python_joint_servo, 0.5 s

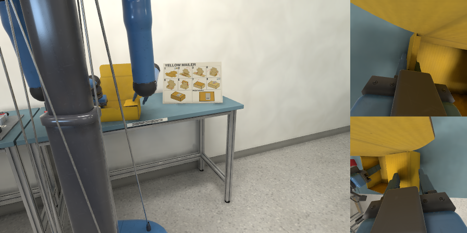R joints 2 -2 101 29 -84 -10, 485 -123 943, 27 47 -84, 22 -88 -42, 52. L joints -18 -2 93 -7 -74 24, 476 111 871, 32 2 -95, 7 -100 0, 14. Torso joints 811. Base. Camera -806 -338 1302, 94 0 -34, -1 -100 -4
right.servo_j([0.031, -0.028, 1.771, 0.498, -1.462, -0.170])
right.gripper.move(0.052)
left.servo_j([-0.323, -0.031, 1.623, -0.129, -1.290, 0.410])
left.gripper.move(0.014)
torso.move(0.811)
base.move(0.000, 0.000, 0.000)

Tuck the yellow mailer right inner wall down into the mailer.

right.servo_j([-0.298, -0.017, 1.711, -0.037, -1.352, 0.219])
left.servo_j([-0.331, -0.042, 1.591, -0.141, -1.233, 0.425])
left.gripper.move(0.011)
torso.move(0.810)
